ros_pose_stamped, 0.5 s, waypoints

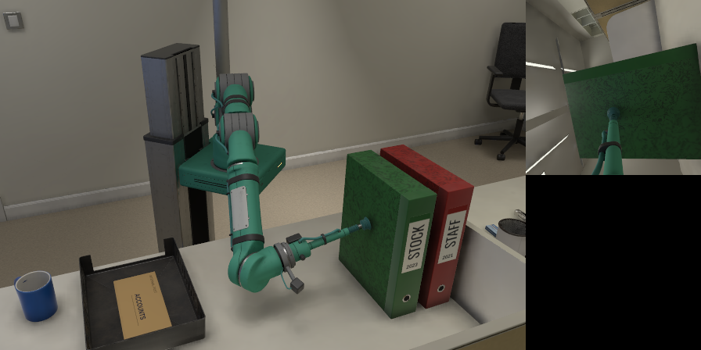R 611 -377 200, 72 67 20, 13 15 -98, 40. Camera 770 -1370 824, -36 82 -45, 92 40 -1
pose: {position: {x: 0.6111, y: -0.3768, z: 0.1996}, orientation: {x: -0.577, y: 0.258, z: -0.303, w: 0.713}}
gripper: {position: 0.0400}

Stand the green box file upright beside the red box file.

pose: {position: {x: 0.5739, y: -0.4136, z: 0.2204}, orientation: {x: -0.661, y: 0.360, z: -0.304, w: 0.585}}
